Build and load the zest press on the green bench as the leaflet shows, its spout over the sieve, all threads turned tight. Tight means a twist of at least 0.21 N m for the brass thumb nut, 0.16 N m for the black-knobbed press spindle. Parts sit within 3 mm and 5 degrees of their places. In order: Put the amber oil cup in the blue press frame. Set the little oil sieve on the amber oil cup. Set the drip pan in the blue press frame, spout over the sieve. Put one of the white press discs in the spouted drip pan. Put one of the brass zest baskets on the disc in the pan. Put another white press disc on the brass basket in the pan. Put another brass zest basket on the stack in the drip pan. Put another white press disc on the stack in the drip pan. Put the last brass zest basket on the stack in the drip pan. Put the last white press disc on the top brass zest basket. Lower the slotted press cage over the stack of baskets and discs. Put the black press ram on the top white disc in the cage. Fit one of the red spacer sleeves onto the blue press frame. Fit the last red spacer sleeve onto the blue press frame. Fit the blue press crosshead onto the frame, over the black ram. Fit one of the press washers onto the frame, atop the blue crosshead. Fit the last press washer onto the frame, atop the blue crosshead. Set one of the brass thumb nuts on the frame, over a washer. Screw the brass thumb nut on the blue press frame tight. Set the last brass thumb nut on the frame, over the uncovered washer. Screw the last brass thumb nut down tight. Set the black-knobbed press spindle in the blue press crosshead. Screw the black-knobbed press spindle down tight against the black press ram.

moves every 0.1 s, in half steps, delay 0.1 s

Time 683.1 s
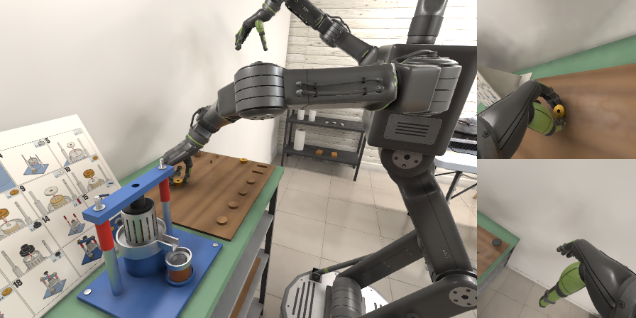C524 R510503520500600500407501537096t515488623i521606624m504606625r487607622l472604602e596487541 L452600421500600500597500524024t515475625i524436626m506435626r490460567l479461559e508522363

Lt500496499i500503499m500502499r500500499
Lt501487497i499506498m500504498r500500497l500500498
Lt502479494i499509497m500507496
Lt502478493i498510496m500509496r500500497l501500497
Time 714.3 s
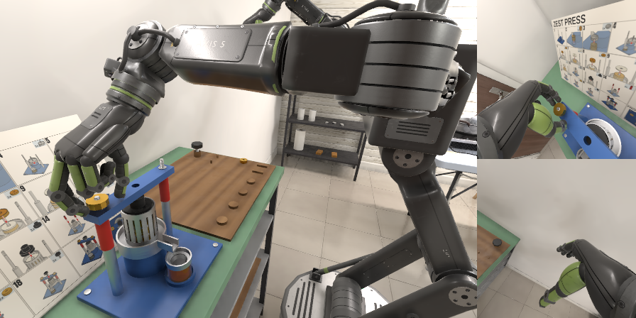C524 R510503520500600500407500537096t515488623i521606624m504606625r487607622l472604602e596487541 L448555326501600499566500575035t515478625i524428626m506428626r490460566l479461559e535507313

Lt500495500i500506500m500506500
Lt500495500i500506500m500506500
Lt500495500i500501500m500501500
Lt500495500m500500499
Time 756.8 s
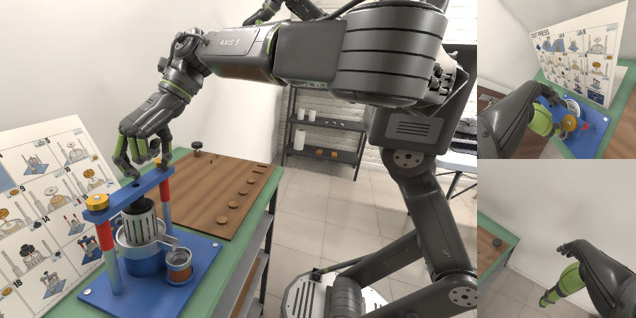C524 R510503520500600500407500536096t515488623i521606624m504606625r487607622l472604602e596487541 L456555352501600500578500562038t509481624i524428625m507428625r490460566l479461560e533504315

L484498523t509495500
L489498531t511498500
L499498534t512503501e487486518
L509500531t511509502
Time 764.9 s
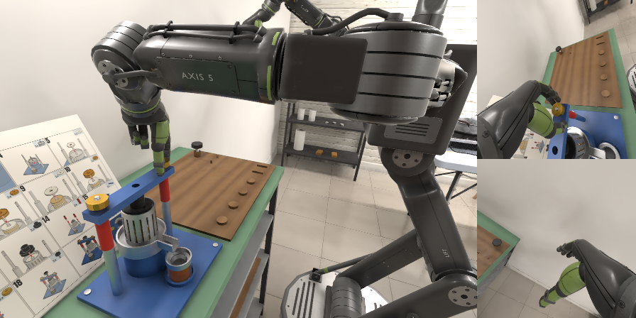C524 R510503520501600500407501537096t515488623i521606624m504606625r487607622l472604602e596487541 L461556359501600499536499407041t515481624i523426625m506425625r490461564l478461557e539509310

L503496502499416502500r500500502l500500502
L502496504499418502500r500499501
L502496504500416500500r500499501
L505498503500416500500l501500501
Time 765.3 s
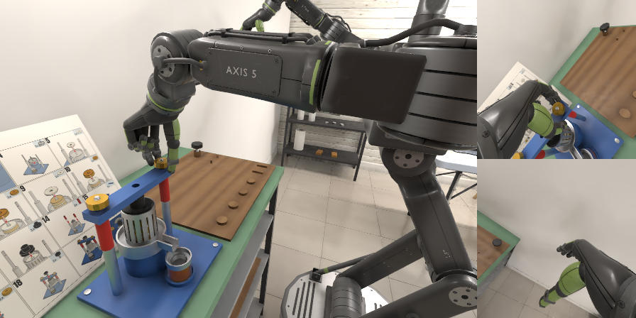C524 R510503520500600500407500537096t515488623i521606624m504606625r487607622l472604602e596487541 L461556359500600499579499439041t515481624i523426625m506425625r490461566l478461559e544511305

L504498500500416500500e490486508
L503496502499414502500
L503494502499414502500
L503498502498414499500
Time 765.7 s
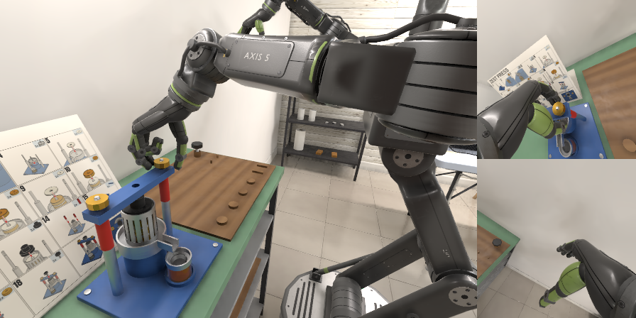C524 R510503520500600500407501537096t515488623i521606624m504606625r487607622l472604602e596487541 L462556359500600500600500498041t515481624i523426625m506425625r490460566l479461560e543509306

L502498504498412499500e443464553
L502498504498420499500
L502496501498452499500
hold
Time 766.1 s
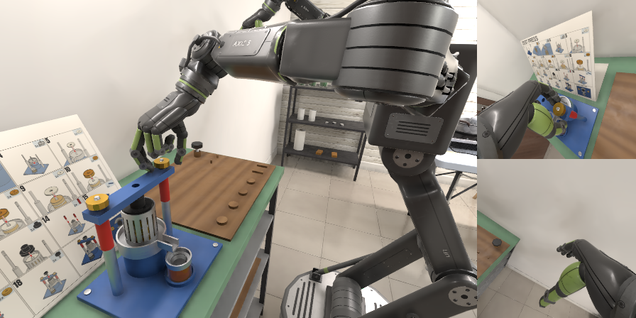C524 R509503520500600500407501537096t515488623i521606624m504606625r487607622l472604602e596487541 L462556360500600500582500557041t515481624i523426625m506425625r490460566l479461560e533503315

L504498500500498500500
hold
hold
Lt500496500i500504500m500505500
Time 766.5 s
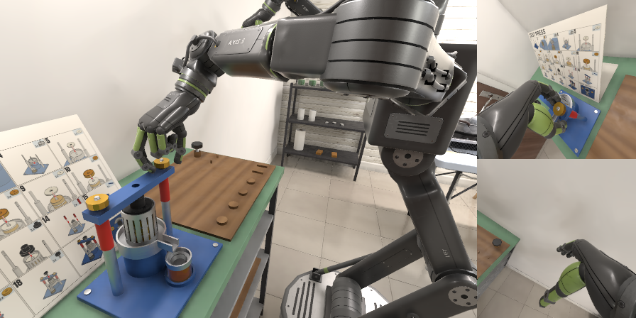C524 R510503520500600500407500537096t515488623i521606624m504606625r487607622l472604602e596487541 L462556360500600500578500563041t515481624i523426625m506425625r490460566l479461560e532503317

hold
Lt500496500i500504500m500505500
Lt500496500i500504500m500505500
Li500504500m500505500
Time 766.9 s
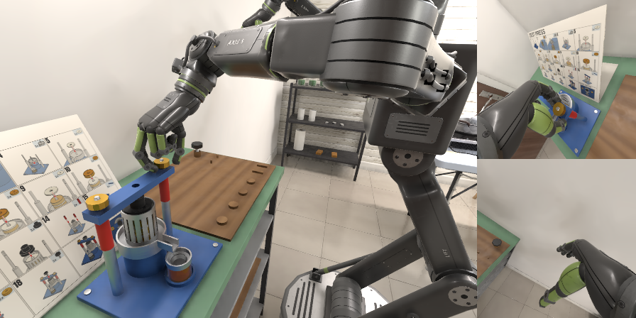C524 R509503520500600500407501537096t515488623i521606624m504606625r487607622l472604602e596487541 L462556360500600500578500563032t515477624i523430625m506431625r490460566l479461560e532503317

Lt500497500i500499500m500505500
Lt500496500m500505500
Lm500500499
Lt500496500m500499499
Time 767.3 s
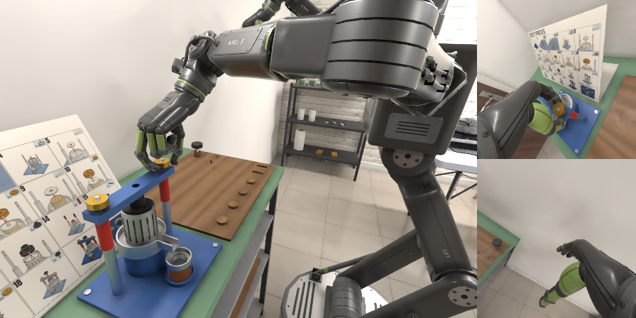C524 R509503520500600500407501537096t515488623i521606624m504606625r487607622l472604602e596487541 L462556360500600500578500563027t515474624i523430625m506435626r490460566l479461560e532503317

Lt500496500
hold
Lt500496500
Lt500495498i500503499m500503499r500500499
Lt501487496i500507499m499507498r500500497l500500497
Lt501486495i499508498m499508497
Lt502483494i499508498m500509497r500500497
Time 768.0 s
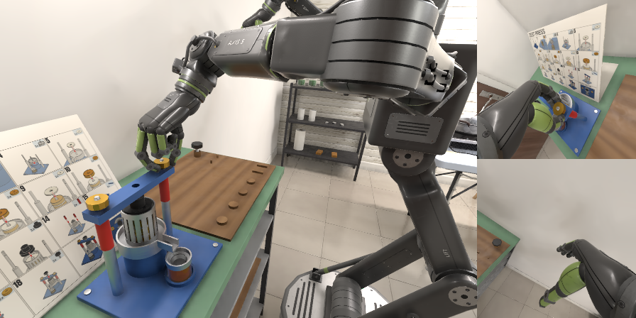C524 R510503520500600500407501537096t515488623i521606624m504606625r487607622l472604602e596487541 L462556360500600500578500563020t515468624i524431625m506435625r490460564l479461557e532503317

L502496501500508500500t502480493i499510498m500509497r500500497l501500498
L501496498500534500500t503479492m500510496l501499498
L501496498502560501500t503478492i499511497r500500497l501499498
L501496498502572501500t503477491i499512497m500511496r500500497l500500498
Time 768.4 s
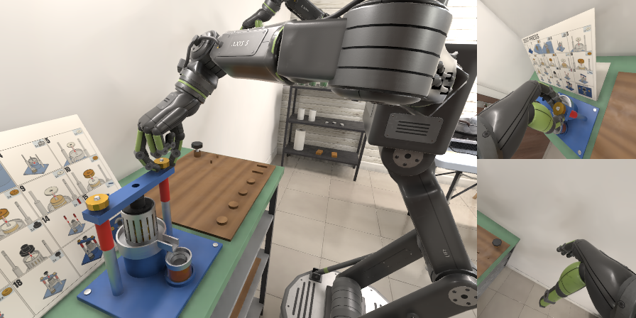C524 R510503520500600500407501536096t515488623i521606624m504606625r487607622l472604602e596487541 L462556360501600500588499548019t515468624i524431625m506436624r491460561l479460555e534504315

L500496500500568500500t502476491l500500498
L502496501499540502500r499499497l500500498
hold
L502496504500502500500i498512497l500499498
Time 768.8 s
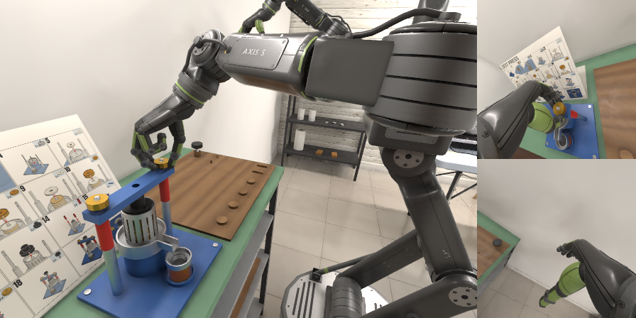C524 R510503520500600500407500536096t515488623i521606624m504606625r487607622l472604602e596487541 L462556359500600499599500512019t515468624i524432625m507436625r490459557l479460552e541509308

Lt503473489i498513496m499512495r500499499
Lt504470487i498515496m499514494l500499499
L503496502502504501500t505468485i498516495m499515493r500498499
L502496504502518501500
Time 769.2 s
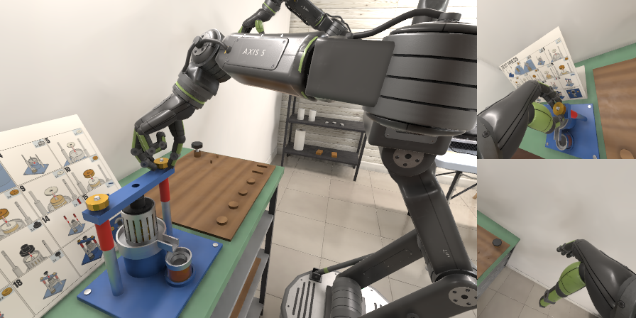C524 R510503520500600500407501537096t515488623i521606624m504606625r487607622l472604602e596487541 L462556359500600500599500511019t514468624i524432625m506436625r490459557l478459551e541509308

L502496504500534500500
L502496504500550500500
L501496505501564498500
L502496504501570498500
